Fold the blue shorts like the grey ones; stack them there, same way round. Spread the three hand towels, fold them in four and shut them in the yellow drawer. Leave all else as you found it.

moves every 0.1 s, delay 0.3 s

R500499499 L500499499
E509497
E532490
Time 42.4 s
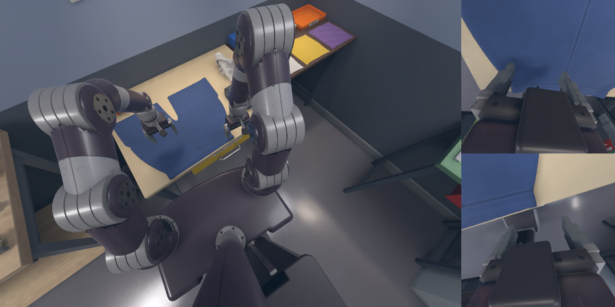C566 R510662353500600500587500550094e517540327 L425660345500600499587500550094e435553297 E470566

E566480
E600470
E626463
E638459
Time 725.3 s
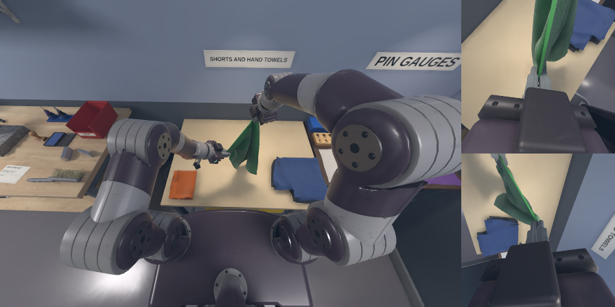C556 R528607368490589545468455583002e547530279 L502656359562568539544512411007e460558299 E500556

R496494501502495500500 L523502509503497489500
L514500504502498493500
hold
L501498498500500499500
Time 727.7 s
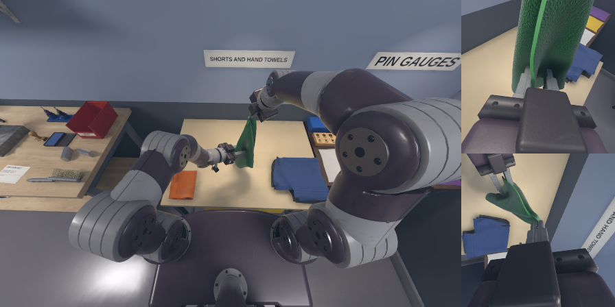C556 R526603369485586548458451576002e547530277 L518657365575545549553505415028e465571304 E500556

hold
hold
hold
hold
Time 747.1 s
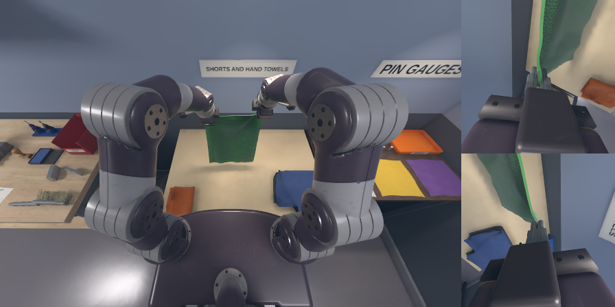C556 R535615386500586551500449586002e545535293 L480624386500586552499552414008e464538298 E500556

R498508534509501500500 L498508535509500500500
R497515527505501501500 L497514527
R498521506498500500500 L497521506498500500500
R500525483492500500500 L499525484492500500500
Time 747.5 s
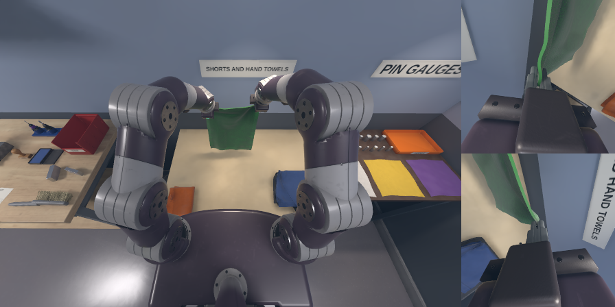C556 R534617402500577563500437577002e544540302 L479626402500577563500563423008e465544306 E500556

R500523467487500500500 L500522468488500500500
R500520460485500500500 L501519461485500500500
R500520462485500500500 L501520462485500500500
R500523465485500500500 L500524465485500500500
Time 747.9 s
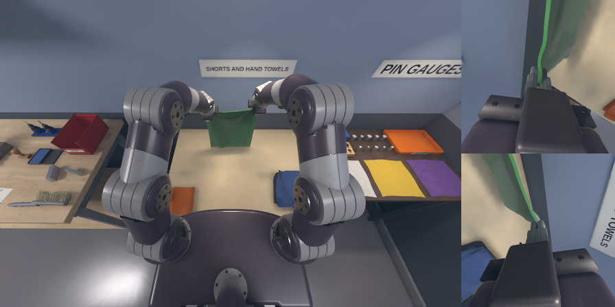C556 R534626402500581559500441581002e543545308 L478636402500581559500559419008e466548312 E500556

R500526468485500500500 L500526468486500500500
R500527468485500500500 L500526469486500500500
R500526468487500500500 L500527468487500500500
R500526468489500500500 L500526468489500500500
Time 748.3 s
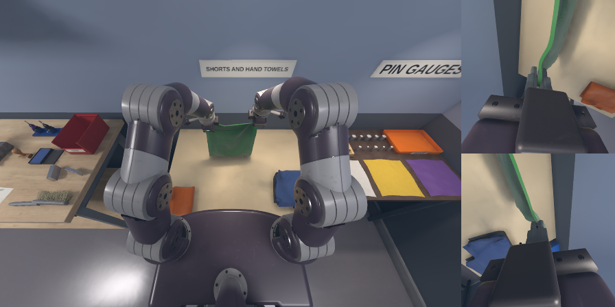C556 R534635388500591541500459591002e542544307 L478644388500591541500541409008e466547312 E500556

R500525469491500500500 L500526469491500500500
R500527470491500500500 L500526470491500500500
R500527471490500500500 L500527470490500500500
R500527471490500500500 L500527471490500500500
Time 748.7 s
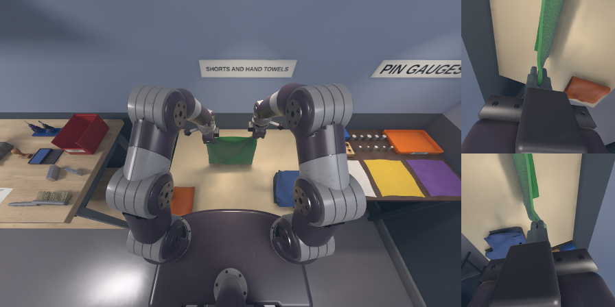C556 R534647375500597525500475597002e542545308 L478656375500597525500525403008e467549314 E500556

R500526471491500500500 L500527471491500500500
R500526470492500500500 L500527470491500500500
R500526470494500500500 L501526471494500500500
R500525472496500501500 L501525472497500500500
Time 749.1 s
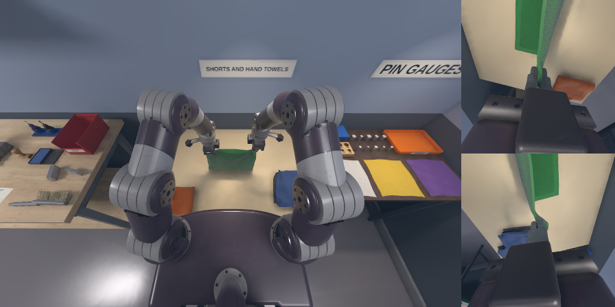C556 R534658363500599511501489599002e541548311 L478667363500599512500512401008e468553317 E500556

R500525472 L500525472498500500500
R500525472498500500500 L500524472498500499500
R500525471 L500525472498500499500
R500525472498500500500 L500524473
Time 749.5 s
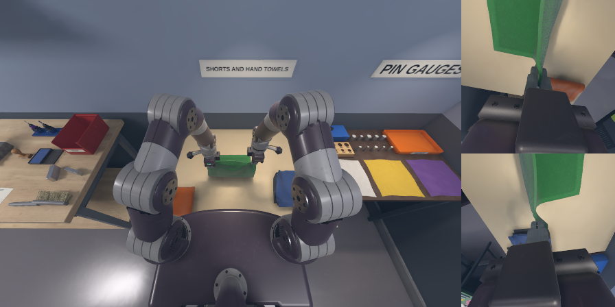C556 R534670351500600504501496600002e540552313 L478679351499600504500504400008e470558320 E500556

R500525472 L500524473498500500500
R500525472499500500500 L500523473
R500525471499500500500e497509503 L500523473e509518510
R500524471 L500522474e511518510
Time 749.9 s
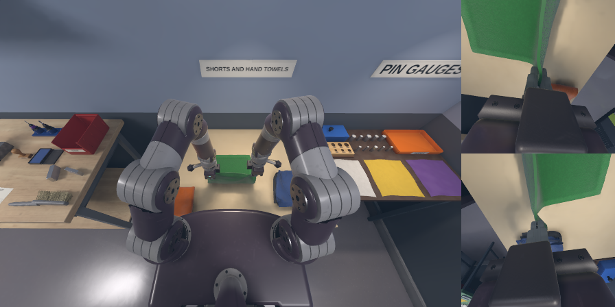C556 R534681340500600501501499600002e539557316 L478689340500600502500502400008e473564322 E500556

R500525472e492520509 L500522475e510520508
R500525471e491522513 L500522474e509522504
R500524471e489524513 L500521475499500500500e509522503
R500525471e489527509 L500520477e511522505
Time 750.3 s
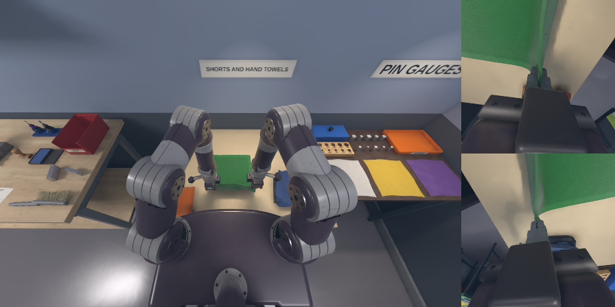C556 R534691328500600500501500600002e536564318 L478699330500600501500501400008e476571325 E500556

R500526472 L500519480
R500526474 L500518482
R500527475 L500517484
R500527476 L500516487
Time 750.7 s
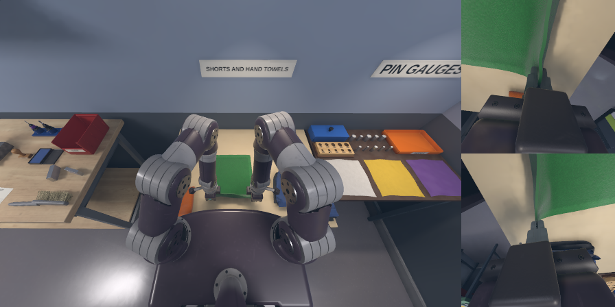C556 R534702316500600500501500600002e532574323 L478708320500600500500500400008e481580327 E500556

R500524480 L500513490
R500517486 L500509494
R500509492 L500504497
R500503496
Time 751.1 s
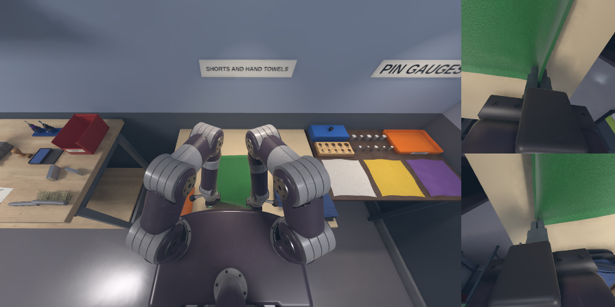C556 R534714307500600500501500600002e527588324 L478716314500600500500500400008e484589328 E500556

hold
hold
R500498499499499502514 L499498496500500498511
R500498497499499504524 L499498492500500496519
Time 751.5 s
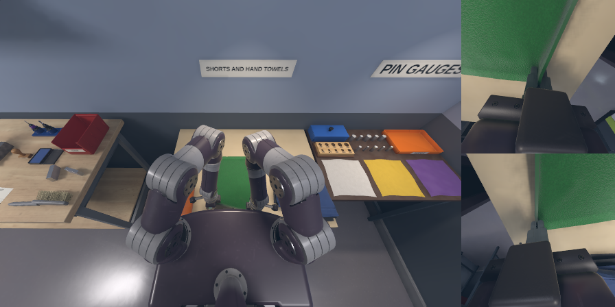C556 R534718304500600500501500600002e525594324 L478717313500600500500500400008e485592328 E500556

R500498495499499505500 L500498485500500495500
R501498493500500504504 L500498480500500495504
R501497491500500503500 L499498478500500496500
R501496492500500503500 L498498478500500497500
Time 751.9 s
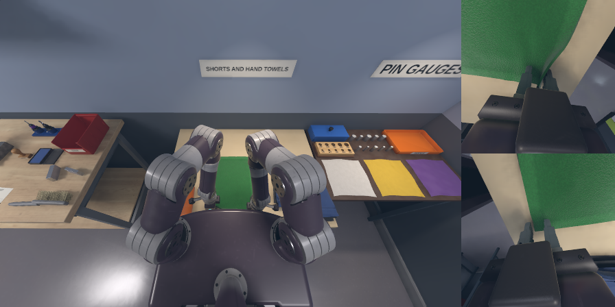C556 R533717303496600500500500600026e527594325 L478717311503600500500500400027e484592328 E500556

R504491494 L496497481
R507485498500500501505 L494494484500500499505
R510476503500500500500 L492482490
R511468509 L490470496
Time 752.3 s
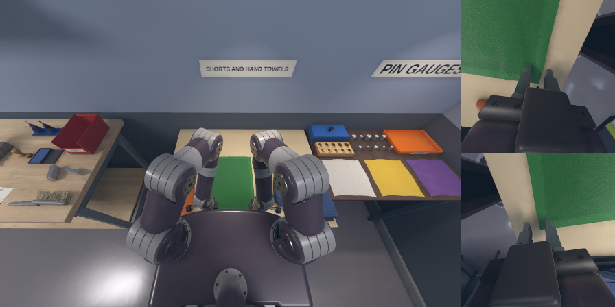C556 R534716301491600499500501600030e531594325 L477716303508600500500500400031e484595327 E500556

R509464519500500497500 L490463510500500503500
R506464527500500494500 L491462524500500506500
R505470532500500493500 L493467533500500506500
R504477535500500494500 L494475536500500506500
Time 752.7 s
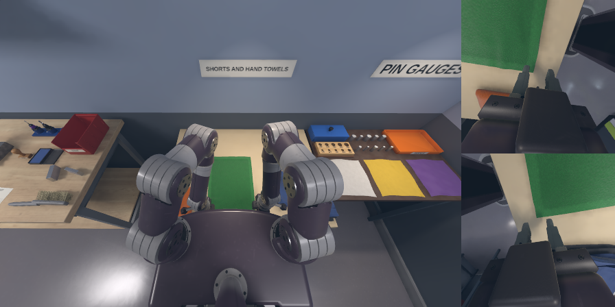C556 R538705303491600499500501600035e538584325 L474708300509600500500500400036e480589326 E500556

R503484538 L495481540
R502489541 L496486543
R502493543e506495510 L496490546e491492501
R501494545e505498514 L497492546
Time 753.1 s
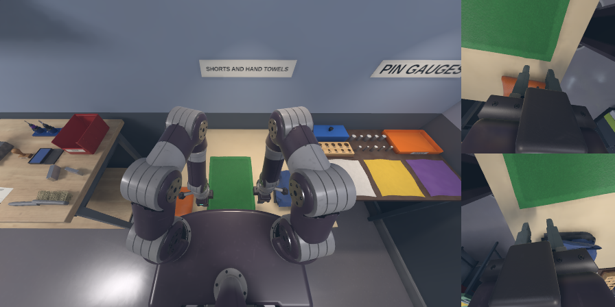C556 R540694317500600499500501600035e540568321 L471695314501600500500500400036e475570324 E500556

R501495546 L498493548
R501496545 L499495547
R500498543 L500497546
R500499543 L501498546
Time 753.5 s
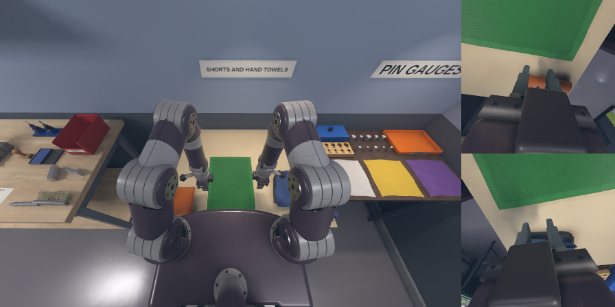C556 R541692336500600499499501600035e542566324 L470692333500600500500500400036e469566324 E500556

R499501543 L503500546
R497503543 L503503546
R495506543 L504506545
R495508541 L504508543
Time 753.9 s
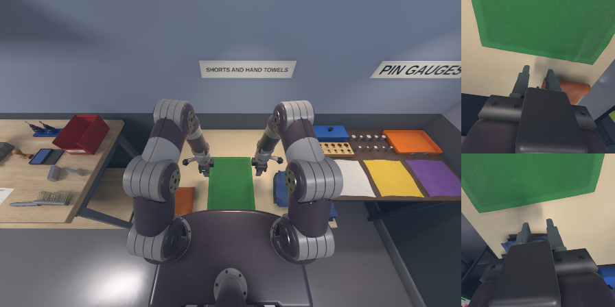C556 R541692354500600499500501600035e543569328 L470692353500600500500500400036e466568329 E500556

R495508534 L504508536
R496507525 L503507526
R498503513 L501504513
L500500504
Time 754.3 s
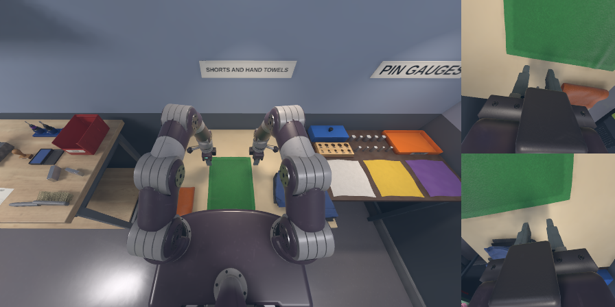C556 R540695372500600499500501600035e543577334 L472695371500600499500499400036e466577334 E500556

hold
hold
R497504505500500500500 L501504505500500500500
R494509512499500500500 L501509513499500500500
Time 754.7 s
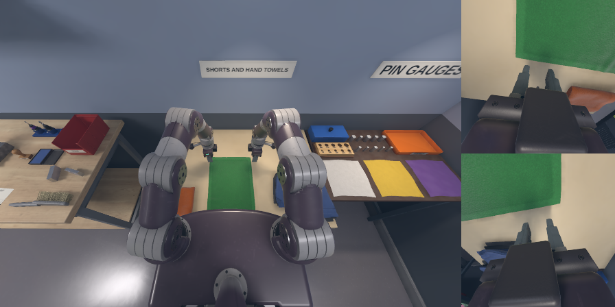C556 R539696377500600499500501600035e543582336 L472696377500600500500500400036e466582337 E500556

R491514518498500500500 L501514518497500500500
R490518520497501500500 L501518521497500500500
R490521518497501500500 L500522519497500500500
R492523515498500500500 L500523515497500500500
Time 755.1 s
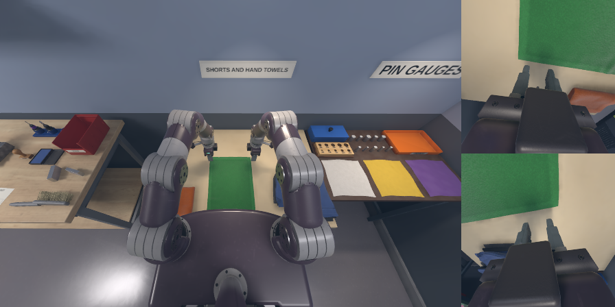C556 R537699381500600498500502600035e542585338 L473699381500600499500499400036e466585339 E500556

R494524511498500500500 L500524511497500500500
R496526508497500500500 L500525508498500500500
R497523505 L500523505498500500500
R498519502499500500500 L500519502
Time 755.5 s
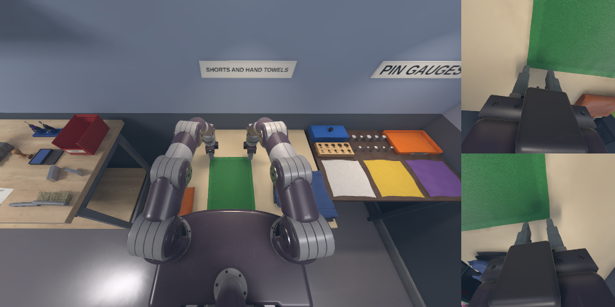C556 R534708388500600493500507600035e540601341 L473708388500600493500493400036e466600342 E500556

R499510500 L500510500
hold
L500499499500500500500
hold
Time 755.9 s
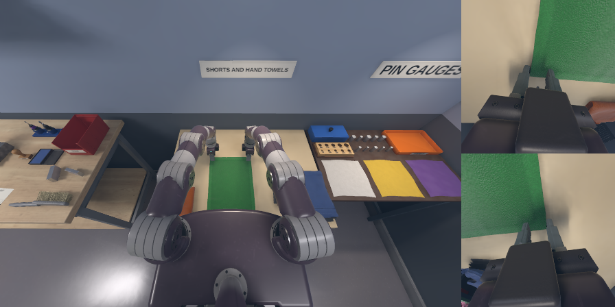C556 R533718390500599489500511599035e539616342 L473718390500599490500490401036e466616342 E500556

hold
hold
R500501499 L500501498
R500503499 L500503498
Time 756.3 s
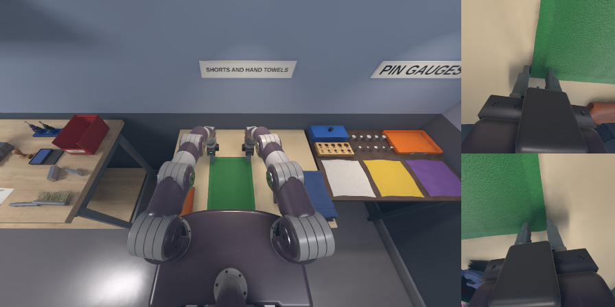C556 R533718390500599490500510599035e539617342 L473718391500599490500490401036e466617343 E500556

R500505499 L500505499
R500505499 L500505499
R500505498 L500505498
R500505498 L500504499
R500505498 L500505499
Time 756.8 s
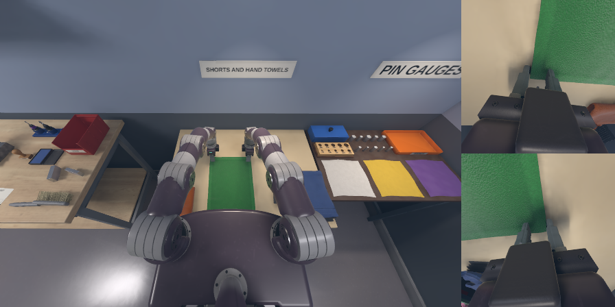C556 R533719391500599490500510599035e539620342 L473719391500599490500490401036e466619342 E500556

R500498498 L500498498
hold
hold
hold
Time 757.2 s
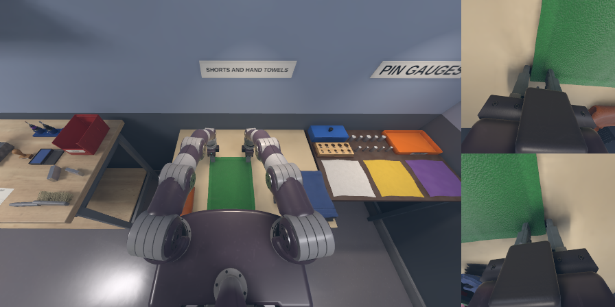C556 R533722391500600490500510600035e539622342 L473721391500599490500490401035e466622342 E500556

hold
hold
L499499499
R501500499
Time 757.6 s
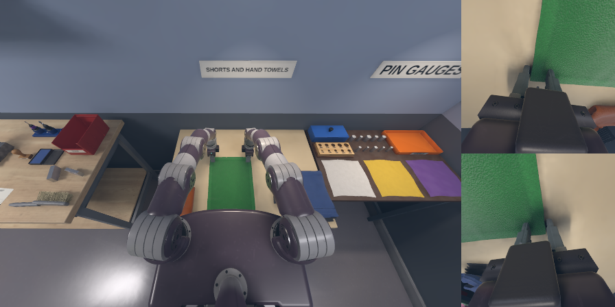C556 R533721390500599490500510599035e539621341 L473721391500599490500490401036e466621342 E500556

L500500499
R500500499
R500501498500500500490 L500500499500500500492
R500501498500500500490
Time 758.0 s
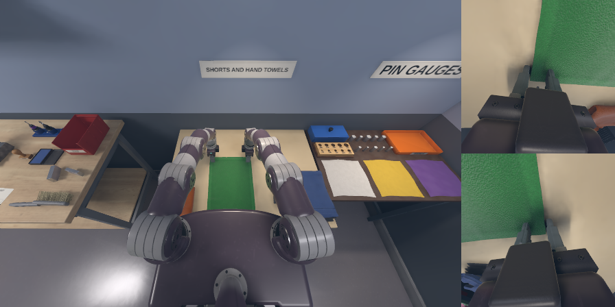C556 R533721391500599490500510599035e539622341 L473721391500599490500490401036e466621342 E500556

R501501498
hold
hold
hold
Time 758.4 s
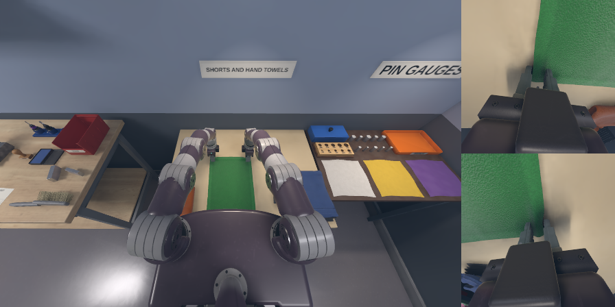C556 R533722391500599490500510599025e539623341 L473721391500599489500489401028e466622342 E500556

R500501499500500500503 L500501498
hold
R500500499500500500497
R501500499500500500490 L499500499
hold
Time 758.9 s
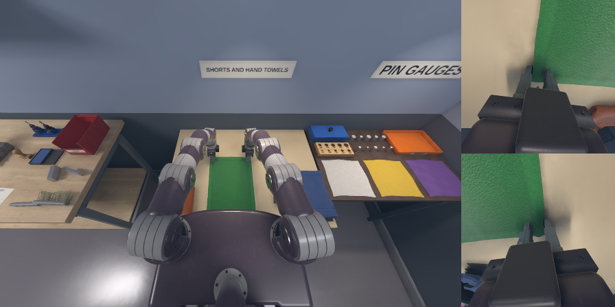C556 R533722391500599490500510599028e539623342 L473721391500599490500490401028e466622342 E500556

R500500499501500500509
L500501498
hold
L500500498
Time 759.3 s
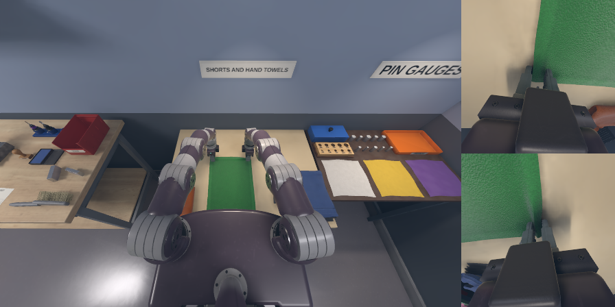C556 R533721391500599489500511599018e540623341 L473721391500599489500489401028e466622342 E500556

hold
R500501498
hold
R500500498500500500490 L500500498501500500490
R501500498500500500490 L500500499500500500490
hold
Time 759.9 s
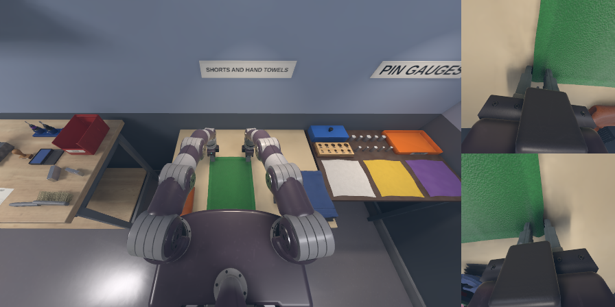C556 R533722391500600490500510600027e539622341 L473721391500599490500490401028e466622342 E500556

L499501499
R500501499500500500493 L499501499501500500492
hold
R501501499 L500500499
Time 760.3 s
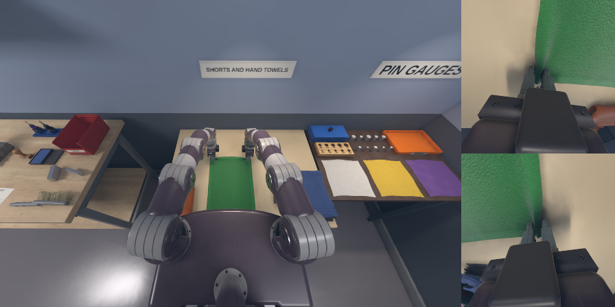C556 R533721391500600490500510600017e540622342 L473721391500599489500489401018e466622342 E500556

hold
R501500499500500500495 L500500499500500500495
R501500499500500500495 L499500499500500500495
hold
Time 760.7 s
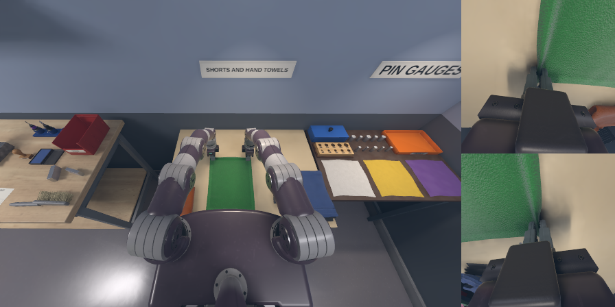C556 R533721391500599490500510599011e539622342 L473721391500599490500490401010e466622342 E500556

hold
hold
R501500499500500500490 L500500498500500500490
hold
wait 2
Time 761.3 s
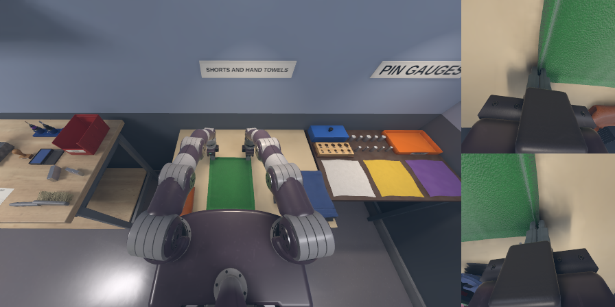C556 R533721391500599490500510599005e540622342 L473721391500599490500490401005e465622342 E500556

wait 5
R500495495 L500495494
R500489490 L500489489
R500481483 L500482483
R500475479500500499500 L500476479
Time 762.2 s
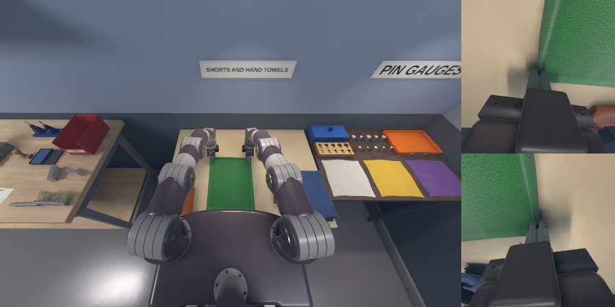C556 R533721391500599489500511599005e540623341 L473721391500599490500490401005e466621342 E500556

R500474478501500499500 L500474477500501500500
R501475478 L501474478501501500500
R501475478501500500500 L501475478
R500475478501500500500 L500476478501500501500
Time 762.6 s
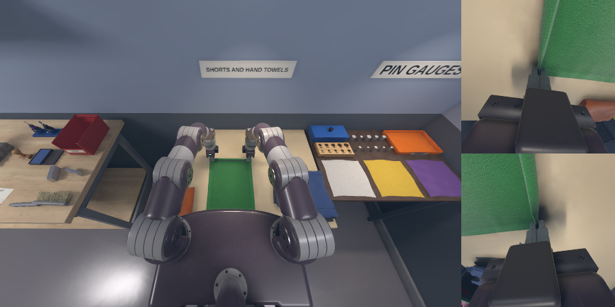C556 R533714384500600491500509600005e539608342 L473714384500600491500491400005e466607342 E500556

R500475478501500500500 L500476478501500501500
R500476478501500500500 L500476478501500500500
R500476478501501500500 L500476478501500500500
R500476477501501500500 L500476477501500500500
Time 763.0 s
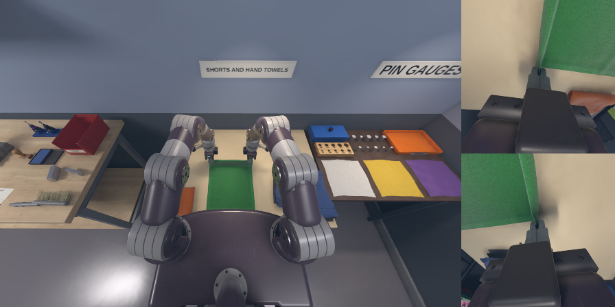C556 R533704375500600493500507600005e538592339 L473704375500600493500493400005e467591340 E500556

R501476477501500500500 L500476477501500500500
R501478476501500500500 L501477476501500500500
R500480475502500500500 L501480475501500500500
R500482474 L500483474502500500500
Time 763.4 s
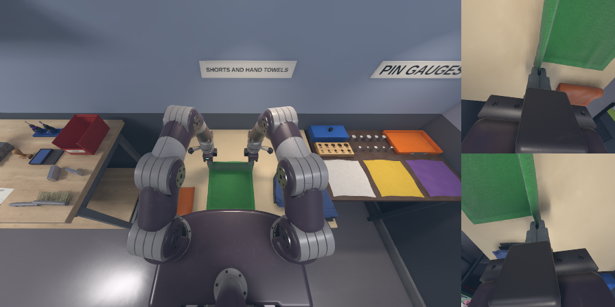C556 R533694366500600495501505600005e538578334 L473694366500600495500495400005e467578335 E500556

R500485472502500499500 L500486472502500500500
R500488471502500499500 L501487471502500500500
R500492470502500500500 L500492470502500500500
R501498470 L500497470
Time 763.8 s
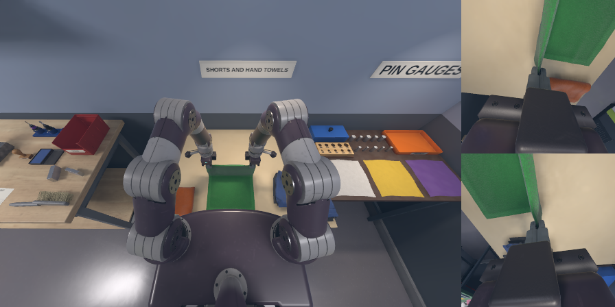C556 R533686356500600498501502600005e538567327 L473686356500600498500498400005e467567328 E500556

R501505470501500500500 L501505470
R501511471 L501511470
R500514472 L500515471
R500516473 L500516473
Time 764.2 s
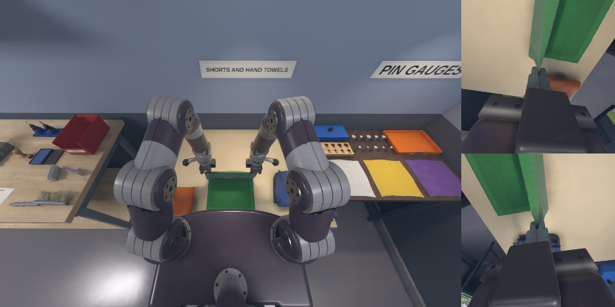C556 R533684344500600500501500600005e538561321 L473684344500600500500500400005e468560322 E500556

R500518474499500500500 L500518475499501500500
R500520475 L500520475
R501522477498500500500 L500522477499500500500
R501523477 L501523478499500500500
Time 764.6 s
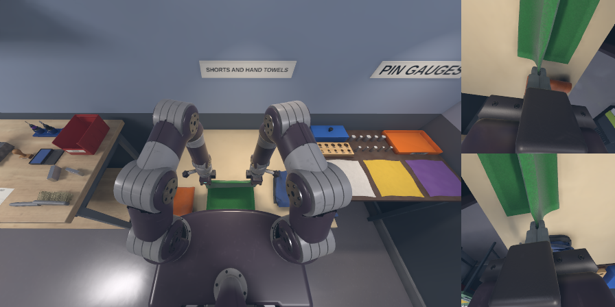C556 R533690332501600500501500600005e536563320 L473690332500600499500499400005e470563322 E500556

R500524478499500500500 L501524478499500500500
R500523479 L500523478
R500523479 L500523479
R500523479 L500523479
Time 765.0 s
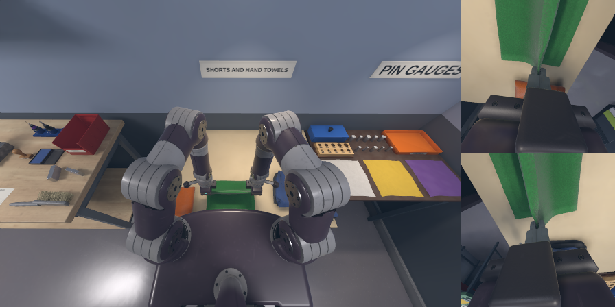C556 R533700323500600497500503600005e534572321 L474700323499600497499497400005e473571325 E500556

R501523479 L500523479
R501523480 L500523480
R501519483 L501519484
R500514487 L501514488
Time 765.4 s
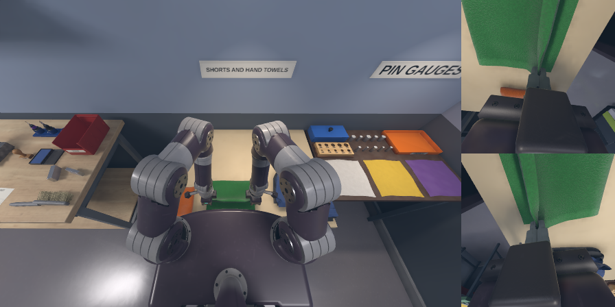C556 R533710314501600497500503600005e531582322 L473710314499600497500497400005e477583327 E500556

R500507493 L500507492
R500502497
hold
hold
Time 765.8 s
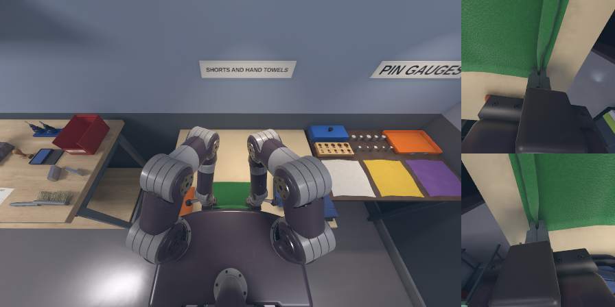C556 R533718308501600497500503600005e528591323 L474718308499600497500497400005e481593327 E500556

hold
R500500498500500500511 L500499498499500500512
R500500496499500500522 L500499497499500500522
R499499494 L499500495499500500500
R499499492498500500503 L500500494498500500504
R500499492498500500500 L500499493
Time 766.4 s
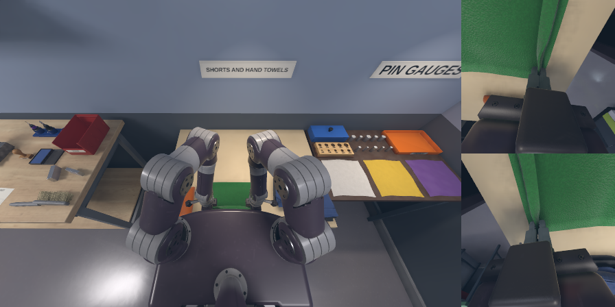C556 R534718308500600497500503600016e528592323 L474718308500600497500497400013e481593327 E500556

R501497493498500500500 L500496494498500499500
R502490494 L498490495
R504483496499500500505 L496483497499500500505
R507473500501500500500 L493473500501500500500
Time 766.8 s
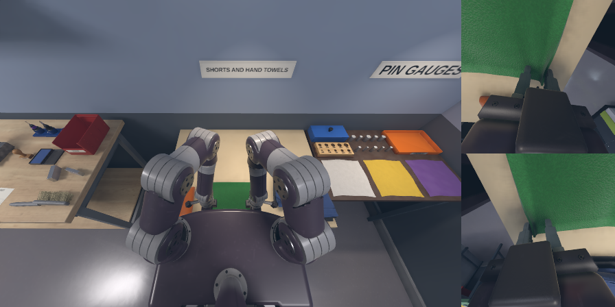C556 R533718305500600494500506600030e527593323 L474718306500600494500494400031e481594327 E500556

R509465505502500500500 L491465504502500500500
R514462510502500500500 L489464509503500501500
R518463514502500500500 L489467513503500501500
R521466517503500500500 L489471516
